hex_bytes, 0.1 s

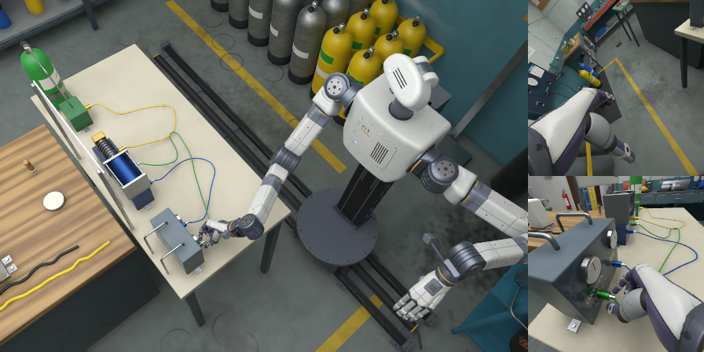R -129 1515 515, -49 76 -42, -65 0 76, 9, tips 15 30 124, 15 64 125, 6 44 73, -10 40 66, -22 39 57. L 515 1249 269, 0 100 0, 76 0 65, 96, tips 15 12 123, 21 -106 124, 4 -106 125, -13 -107 122, -28 -104 102. Base. Camera 1567, 6 88 47, 100 -6 0

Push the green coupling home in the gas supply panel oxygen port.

8058017EC800800800D59800800800800800800800800800800800800800800800800800800800800800000800800800800800800800800800800800800800800800800800800
